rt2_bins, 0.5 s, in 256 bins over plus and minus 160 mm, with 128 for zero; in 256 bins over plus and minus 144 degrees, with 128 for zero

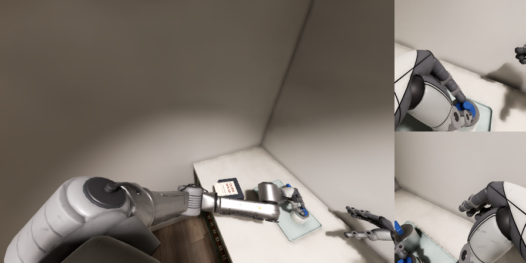R 666 -314 146, 14 70 -70, 98 -20 0, 104, tips 9 -10 133, 25 111 135, 7 112 136, -11 113 132. L 655 -176 87, -1 -74 -67, -100 1 0, 7, tips 16 -34 134, 17 -66 135, 7 -48 69, -11 -46 62. Base. Camera 126 49 751, 65 48 -59, 59 -80 0

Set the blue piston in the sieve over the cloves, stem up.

0 130 133 127 127 128 131 13 129 132 129 128 125 128 128 125 128 128 125 127 128 134 132 128 128 128 212 127 140 130 127 117 130 128 129 132 128 129 133 128 128 128
